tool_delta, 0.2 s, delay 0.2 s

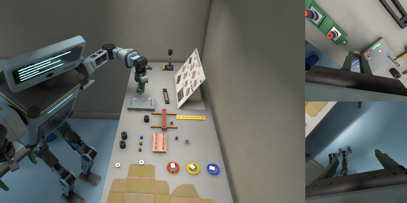R -496 706 409, 0 100 0, -45 0 -89, 110. L -80 895 1187, 0 100 0, 51 0 -86, 22. Base. Camera 983, 0 65 76, 100 0 0

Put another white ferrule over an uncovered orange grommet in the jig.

R500500500500500500500 L544414499500501500495 B500500500
